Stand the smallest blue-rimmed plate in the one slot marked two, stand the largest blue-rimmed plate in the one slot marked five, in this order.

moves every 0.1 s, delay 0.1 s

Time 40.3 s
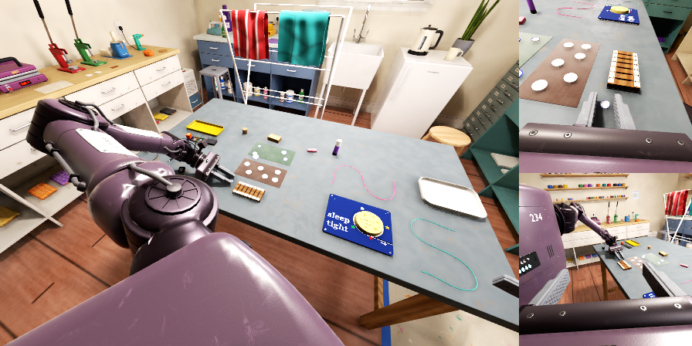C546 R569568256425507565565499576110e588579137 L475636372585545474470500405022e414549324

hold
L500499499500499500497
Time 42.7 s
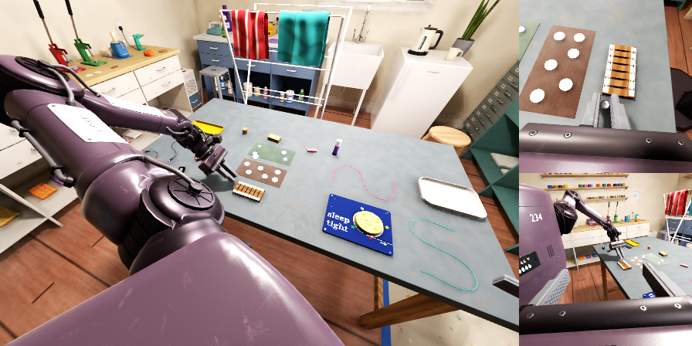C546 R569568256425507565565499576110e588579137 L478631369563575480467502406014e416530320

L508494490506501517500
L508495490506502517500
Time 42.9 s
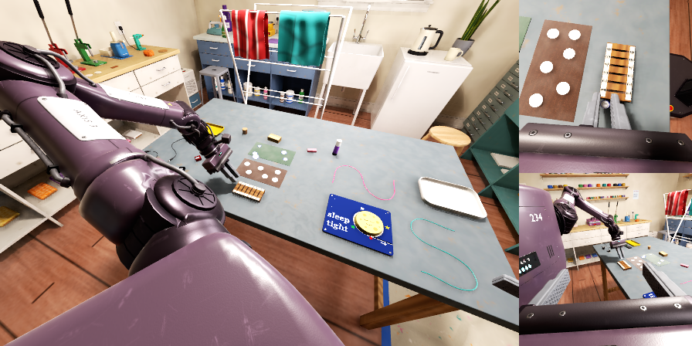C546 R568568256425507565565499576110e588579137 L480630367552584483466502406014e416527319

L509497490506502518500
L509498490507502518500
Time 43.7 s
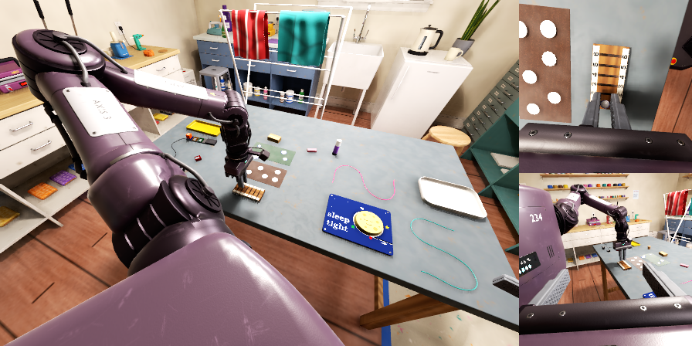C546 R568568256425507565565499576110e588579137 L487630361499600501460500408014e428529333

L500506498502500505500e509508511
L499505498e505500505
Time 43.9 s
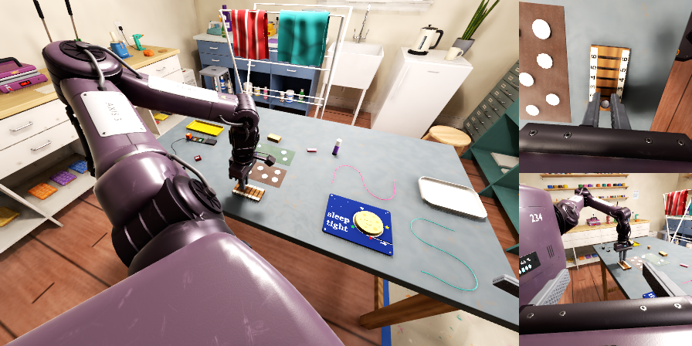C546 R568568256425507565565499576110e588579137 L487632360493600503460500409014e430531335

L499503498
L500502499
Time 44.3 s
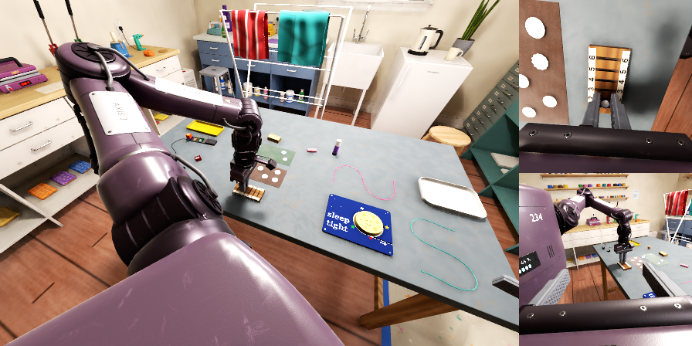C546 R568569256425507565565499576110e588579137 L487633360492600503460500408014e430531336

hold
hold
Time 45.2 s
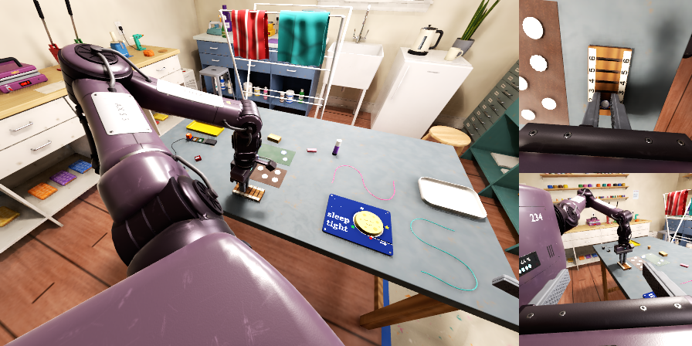C546 R568569256425507565565499576110e588579137 L487635360492600503459500409015e431531336

L501500498499500498500
L502500499499500497500
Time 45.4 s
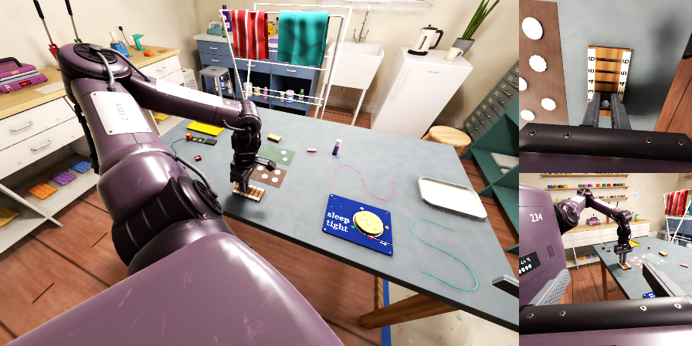C546 R568569256425507565565499576110e588579137 L487635360493600503459500409015e430531336

L501499499499500496500
L500499499498500495500
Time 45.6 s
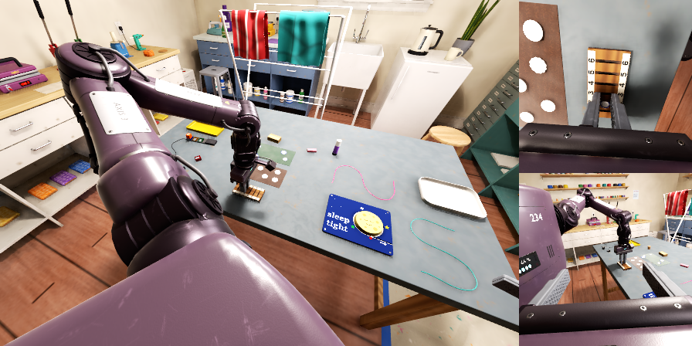C546 R568569256425507565565499576110e588579137 L488635360495600502459500409015e430530335

L500499499498500496500
L500499499499500498500
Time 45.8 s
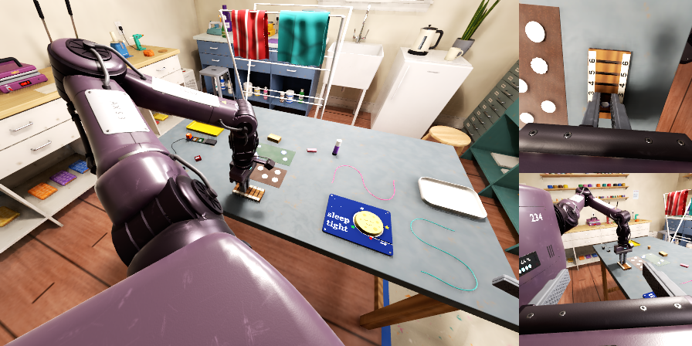C546 R568569256425507565565499576110e588579137 L487635360499600500459500409015e429528334

L500500499500500499500
hold
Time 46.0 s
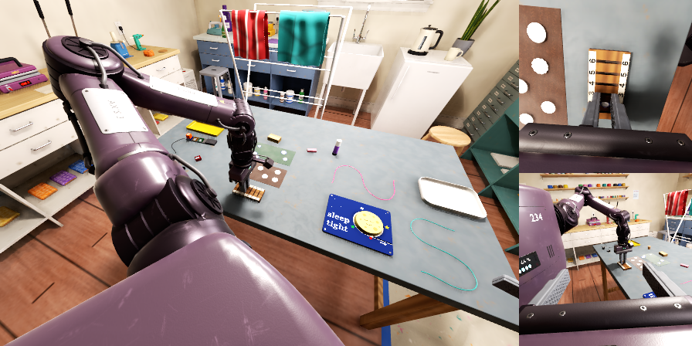C546 R568569256425507565565499576110e588579137 L488635360500600500459500409015e429528334

hold
L500499499500500500510
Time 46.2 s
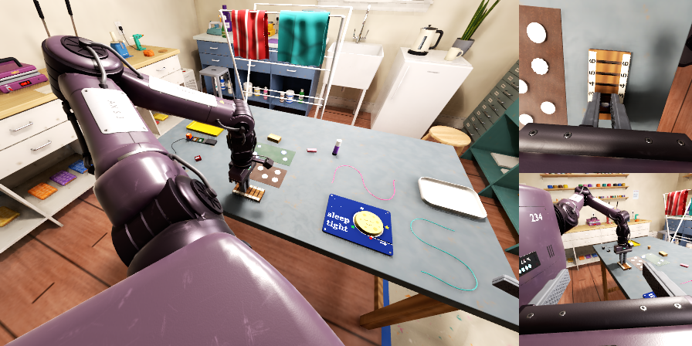C546 R568569256425507565565499576110e588579137 L488635360500600500459500409015e429528333

hold
L499499499
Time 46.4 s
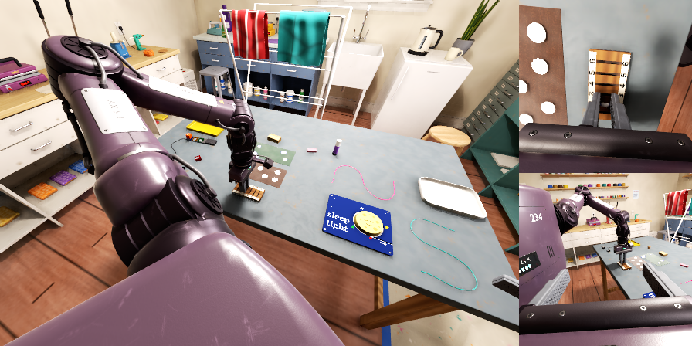C546 R568569256425507565565499576110e588579137 L488635360500600500459500409015e429528334

hold
hold
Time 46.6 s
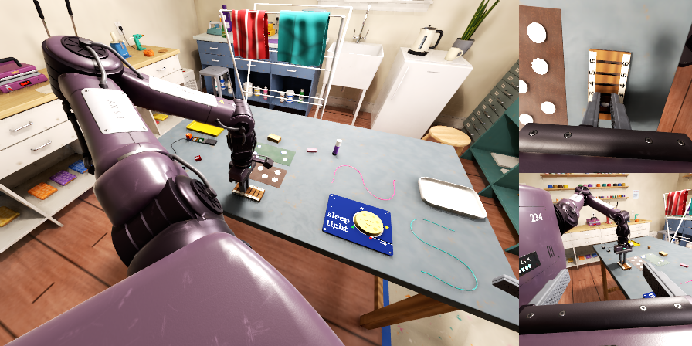C546 R568569256425507565565499576110e588579137 L488635360500600500459500409015e429528334

hold
hold
hold
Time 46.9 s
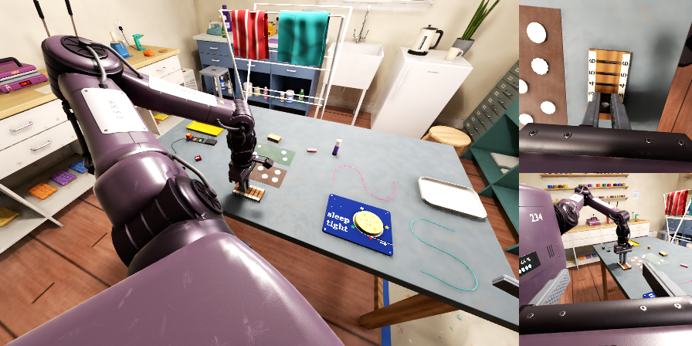C546 R568569256425507565565499576110e588579137 L488635360500600500459500409015e429528333

hold
hold
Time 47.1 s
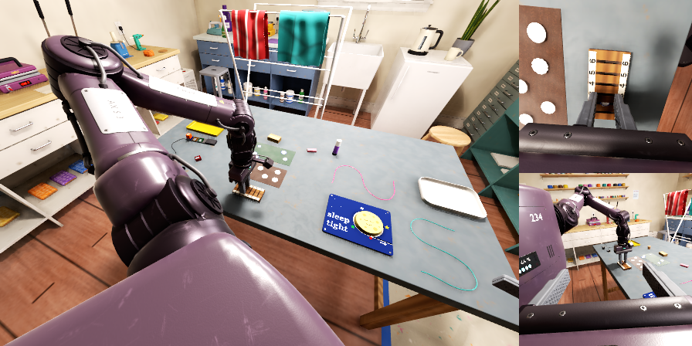C546 R568569256425507565565499576110e588579137 L488635360500600500459500409025e429528333

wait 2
L500492500502495497515
L501486502504489493500
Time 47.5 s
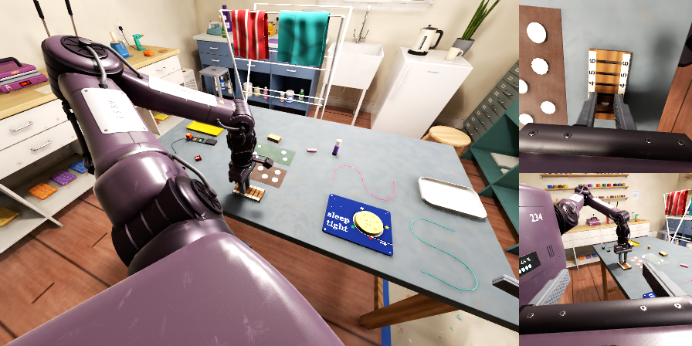C546 R568569256425507565565499576110e588579137 L488635360501600500460500408025e428527332

L501484504506487492500
L501486507506486491500
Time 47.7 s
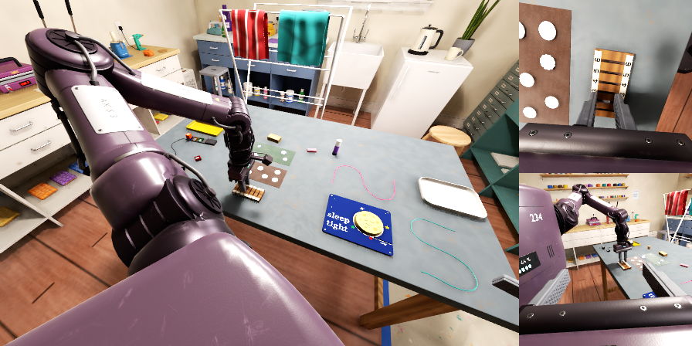C546 R568569256425507565565499576110e588579137 L488631361507600504470506405025e425523328

L502488510506485490500
L502490511506485490500
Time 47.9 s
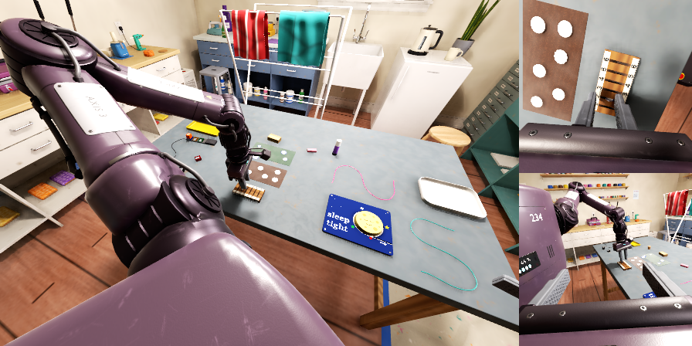C546 R568568256425507565565499576110e588579137 L489628363513599510481512403040e423521324

L502491512506485491500
L502491513507485491500
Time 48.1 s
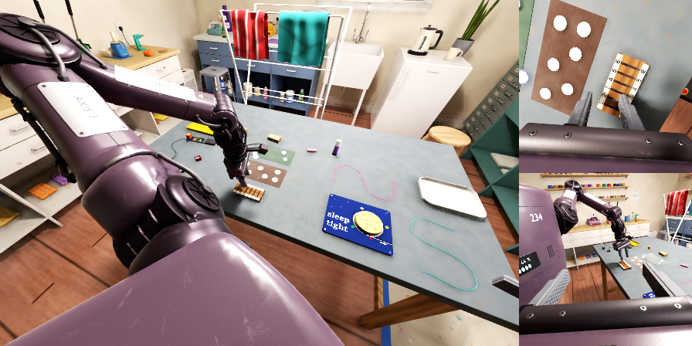C546 R568569256425507565565499576110e588579137 L489627366518597516493518402040e421520320

L502492514507485491500
L503493515506486490500
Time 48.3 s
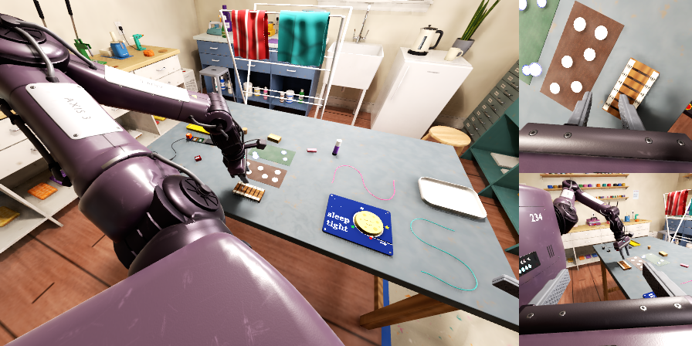C546 R568569256425507565565499576110e588579137 L490625368521595522503522402040e420520319

L503494516506486490500
L503495517506485491500
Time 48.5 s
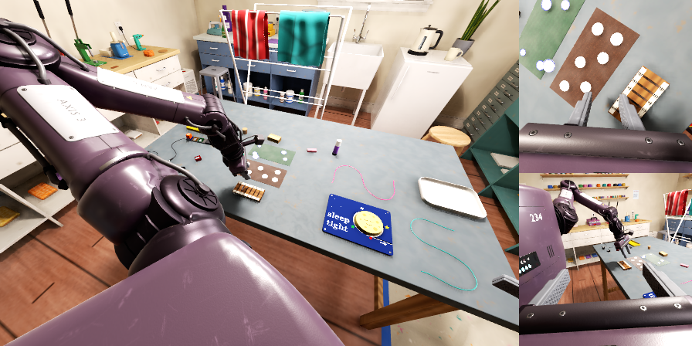C546 R568569256425507565565499576110e588579137 L490624372526592529515525404040e418520317

L504496518506485491500
L504496519507485490500
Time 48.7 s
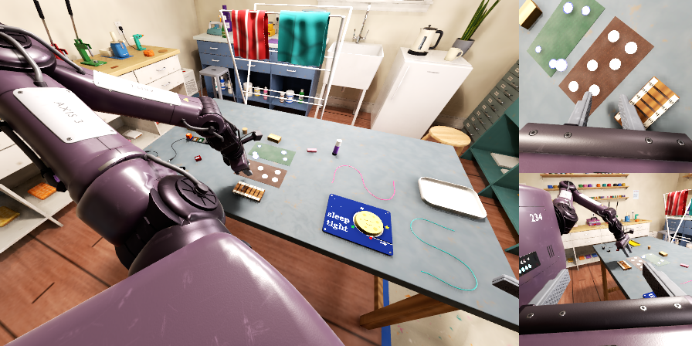C546 R568569256425507565565499576110e588579137 L491623377529588537531528409040e417522316

L503497519507485490500
L503498519506485491500
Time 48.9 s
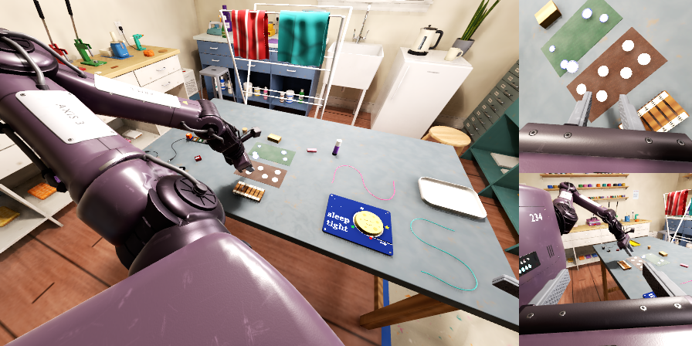C546 R568569256425507565565499576110e588579137 L492622381531584545544530415040e416523317

L503499519506485491500
L503500519507485491500
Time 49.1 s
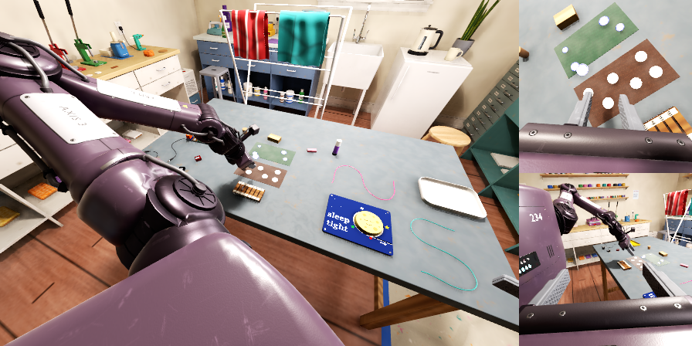C546 R568569256425507565565499576110e588579137 L493622386530580552555530422040e417525319

L503500518507486491500
L503501517506486491500
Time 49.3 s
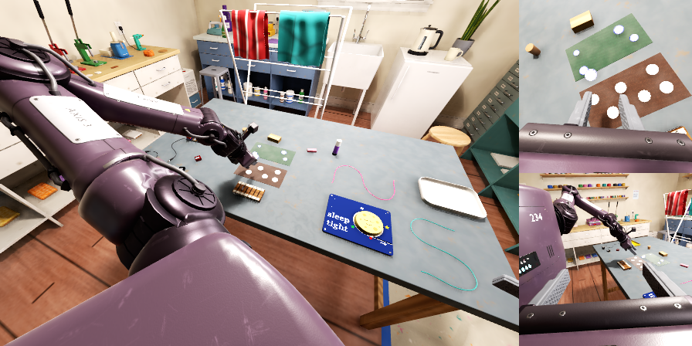C546 R568569256425507565565499576110e588579137 L494622390529575560566529431040e417528321

L502502517506485491500
L502503517507485491500
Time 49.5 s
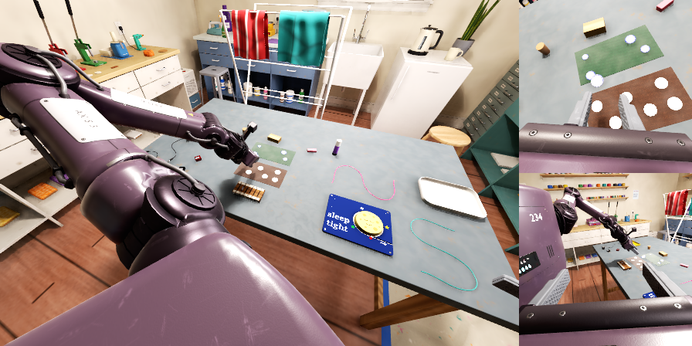C546 R568569256425507565565499576110e588579137 L495623394527570566575527440040e418530323

L502504516507485491500
L502504515507485490500
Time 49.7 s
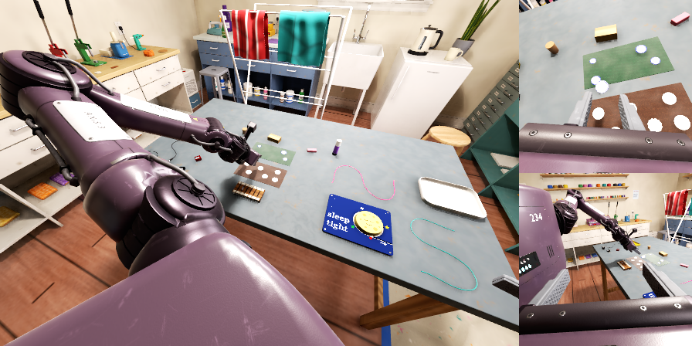C546 R568569256425507565565499576110e588579137 L495624398524565572583525450040e419533327

L502505513506485490500
L502506512506485491500
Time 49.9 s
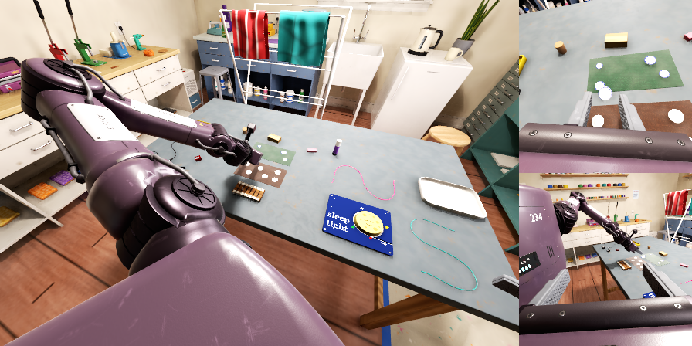C546 R568569256425507565565499576110e588579137 L496625401520559578590520461040e421537330

L502507511507485491500
L501507509507486491500
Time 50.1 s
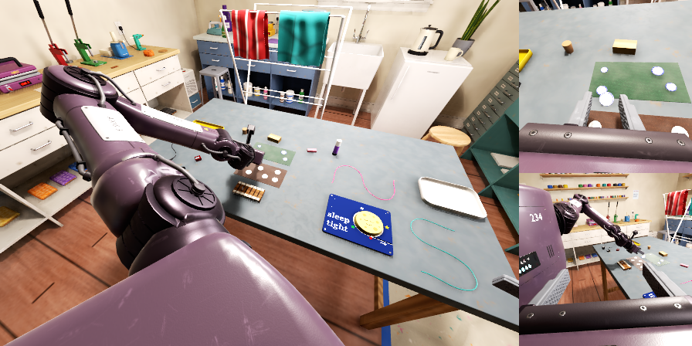C546 R568569256425507565565499576110e588579137 L496627404515555582595515473040e424541333

L500508507506486491500
L500509506506486492500
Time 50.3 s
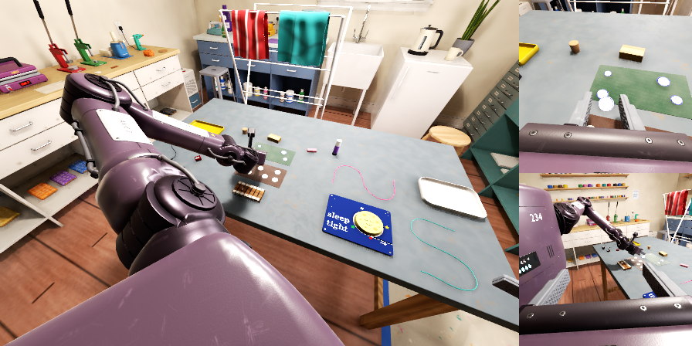C546 R568569256425507565565499576110e588579137 L496628406509550586598509484040e426544336

L500510504505489493500
L499511502503492495500
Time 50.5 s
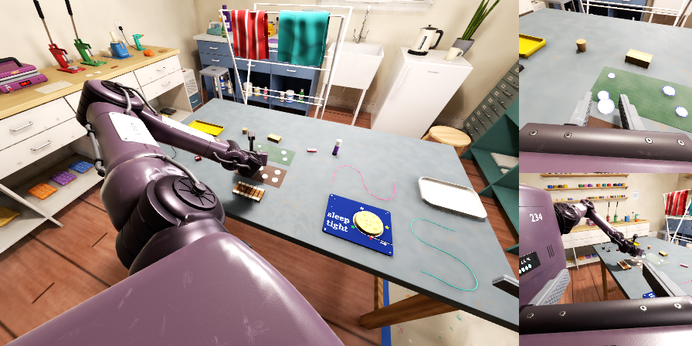C546 R568569256425507565565499576110e588579137 L497631408503546589600504494040e429548339

L499507500
hold
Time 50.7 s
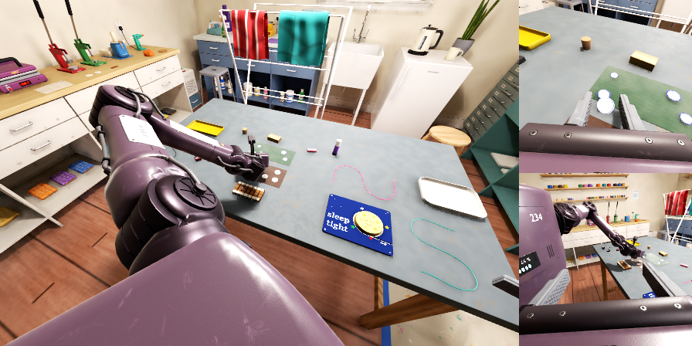C546 R568569256425507565565499576110e588579137 L496633408500544590600501500040e430550340

hold
hold
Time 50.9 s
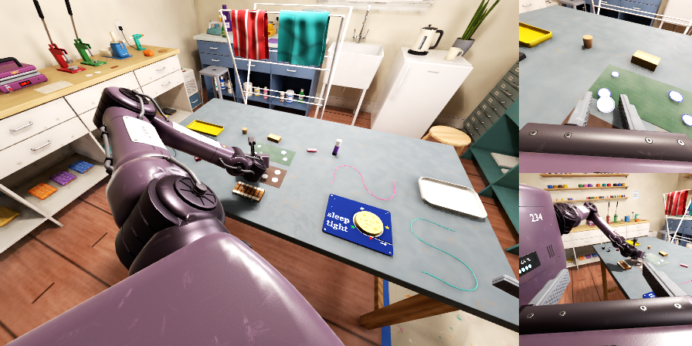C546 R568568256425507565565499576110e588579137 L496633408500544590600501500040e430550340

L500499499
L500501501
L501502502
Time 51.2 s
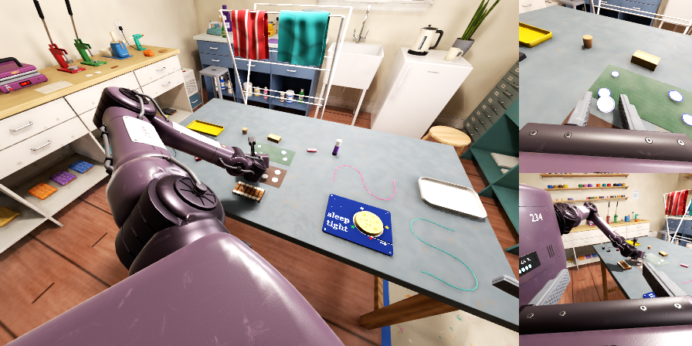C546 R568569256425507565565499576110e588579137 L496634408500544590600501500040e430550340

L501503502
L500503502
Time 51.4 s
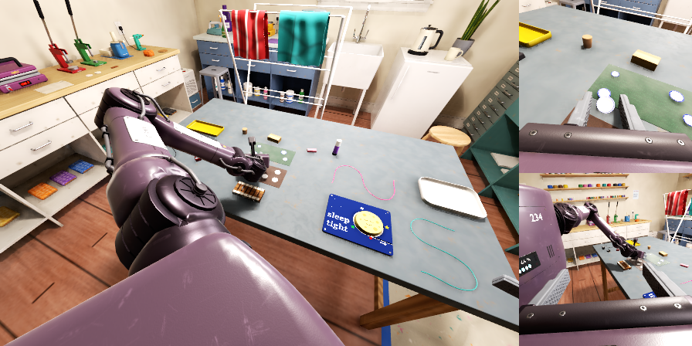C546 R568569256425507565565499576110e588579137 L497634409500544590600501500040e431551341

L499503501
L500502501
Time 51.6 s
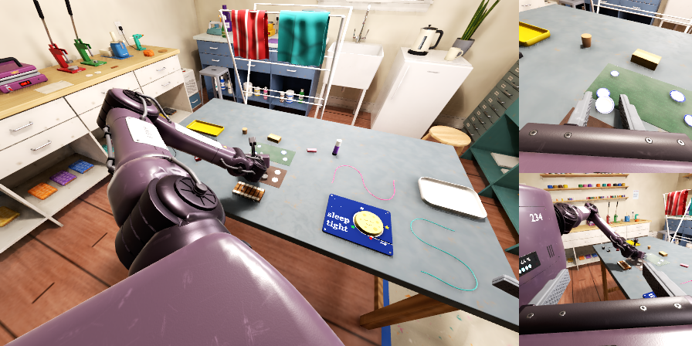C546 R568569256425507565565499576110e588579137 L497635410500544590600501500040e431551341

L500501501
L500501501
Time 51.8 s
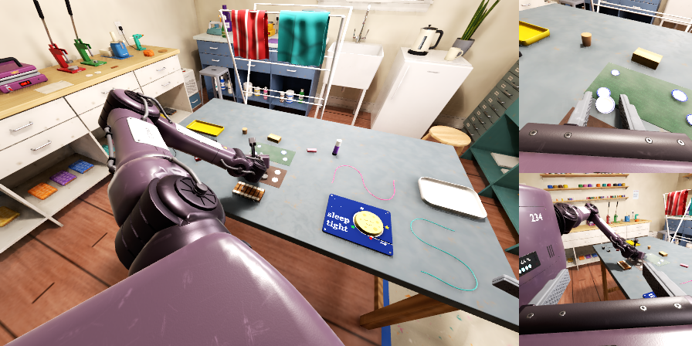C546 R568568256425507565565499576110e588579137 L497636410500544590600501500040e432552341

L500502500
L500502501
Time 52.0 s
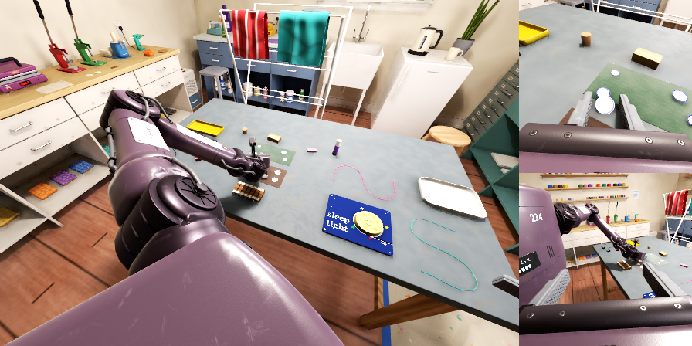C546 R568568256425507565565499576110e588579137 L497636411500544590600501500039e432552342

L500503501500500500500
L500504502
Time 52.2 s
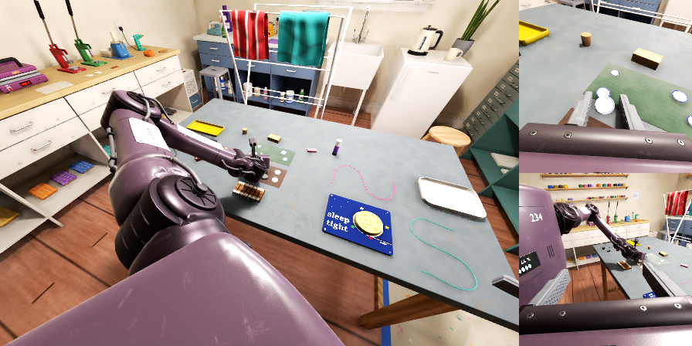C546 R568569256425507565565499576110e588579138 L497636411500544590600500500039e432552342

L499500500
hold
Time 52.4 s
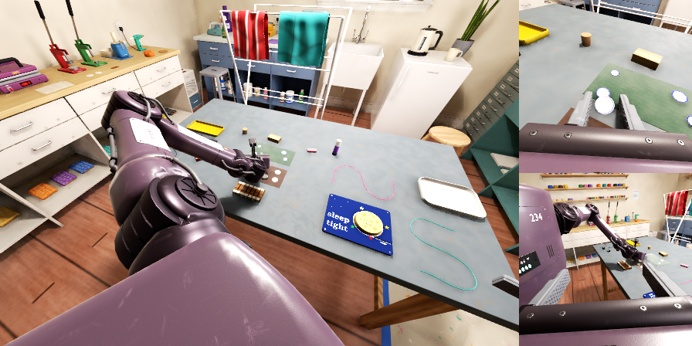C546 R568569256425507565565499576110e588579138 L497636411500543590600500500039e432552342

hold
hold
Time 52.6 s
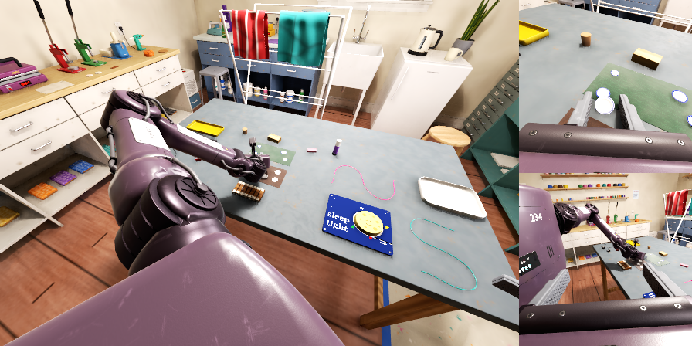C546 R568569256425507565565499576110e588579137 L497636411500544590600500499039e432552341

hold
hold
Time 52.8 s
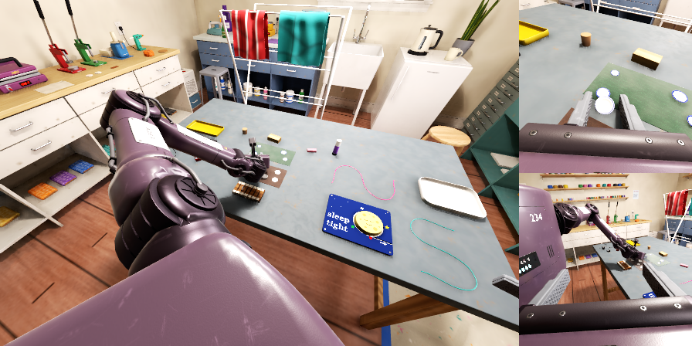C546 R568569256425507565565499576110e588579137 L497636411500544590600500499039e432552342

L499501499500500500497
hold
hold
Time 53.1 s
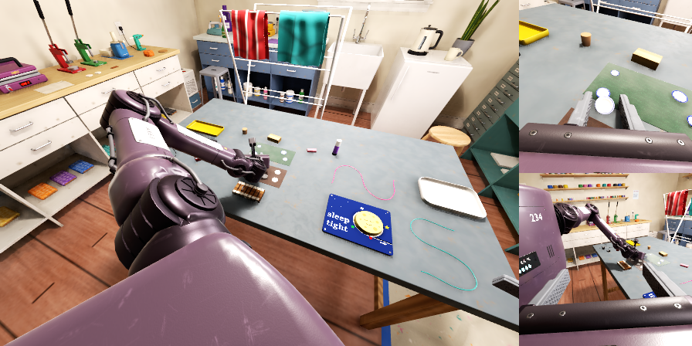C546 R568569256425507565565499576110e588579137 L497636411501544590600500499037e432552342

L499500499500499501497
hold
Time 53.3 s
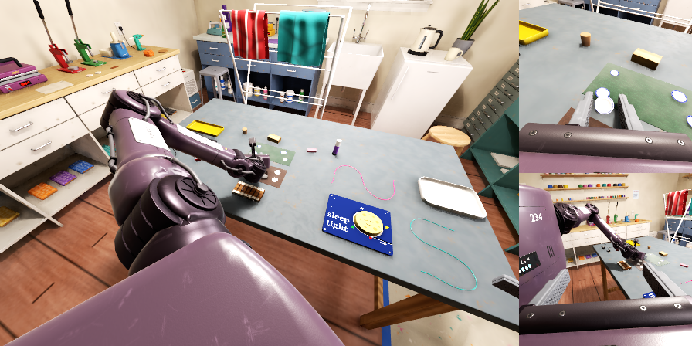C546 R568569256425507565565499576110e588579137 L497636411500544590600500500034e432552342

L499501499500500500497
hold
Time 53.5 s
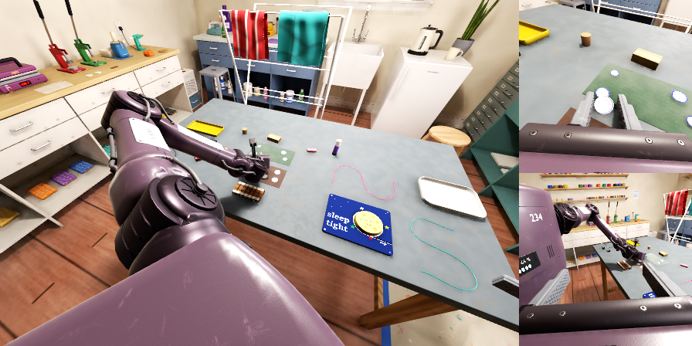C546 R568569256425507565565499576110e588579137 L497636411500543590600500500031e432552342

L498501500500500501497
hold
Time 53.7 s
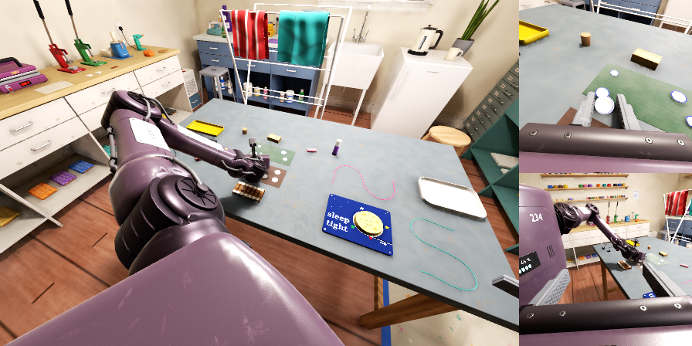C546 R568569256425507565565499576110e588579137 L497636411500543590600500500029e432552342

hold
L499501499499500500500
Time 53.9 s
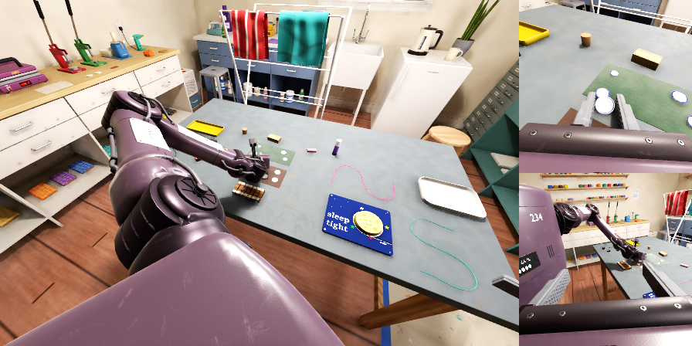C546 R568569256425507565565499576110e588579137 L497636411500543590600500500029e432552342

hold
hold
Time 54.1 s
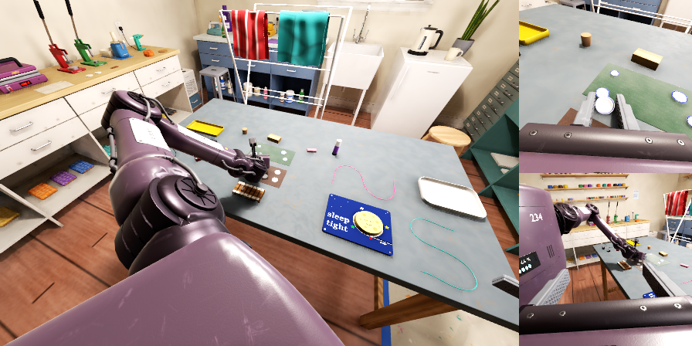C546 R568569256425507565565499576110e588579137 L497636411500544590600500500029e432552342

L498495499494500500500
L495489498488500500500
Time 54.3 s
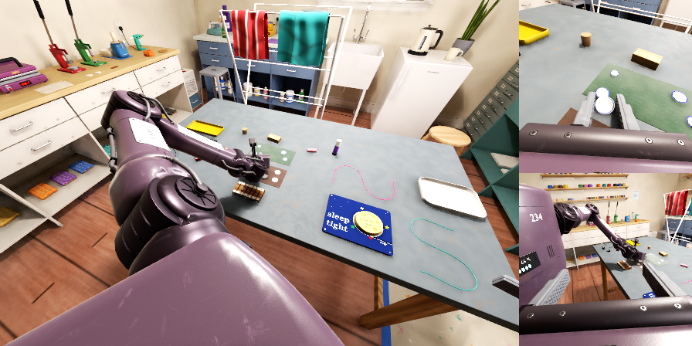C546 R568569256425507565565499576110e588579137 L497636411500547588600500500029e431551341

L492486497484500500500
L489487495482500500500
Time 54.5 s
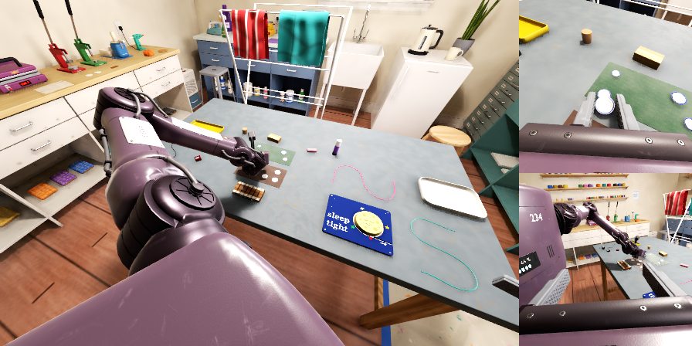C546 R568568256425507565565499576110e588579137 L496633410500557582600500499029e428549339

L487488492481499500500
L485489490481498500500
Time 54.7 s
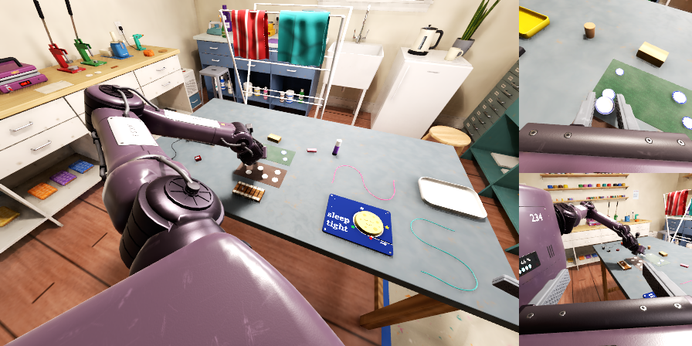C546 R568568256425507565565499576110e588579137 L493631409500565576600500500029e427548338

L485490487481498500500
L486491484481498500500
